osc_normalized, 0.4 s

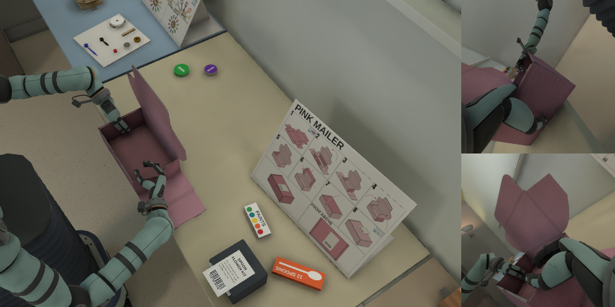R 448 -97 82, -26 97 1, 97 26 5, 20, tips 13 23 104, 18 56 105, 3 56 105. L 475 115 21, 26 -19 -95, -5 98 -21, 5, tips 11 -32 103, 18 -49 104, 3 -50 105. Base. Camera 289 -826 1207, 30 47 -83, 84 -54 0

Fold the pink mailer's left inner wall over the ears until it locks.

[0.041, -0.066, 0.100, -0.084, 0.004, -0.082, -0.41, 0.008, -0.134, 0.000, 0.000, 0.112, 0.000, 0.000, 0.114, 0.000, 0.000, 0.000, 0.000, 0.000, 0.000, 0.000, 1.00, 0.000, 0.000, 0.000, 0.000, 0.000, 0.000, 0.000, 0.000, 0.000, 0.000, 0.000, 0.000]
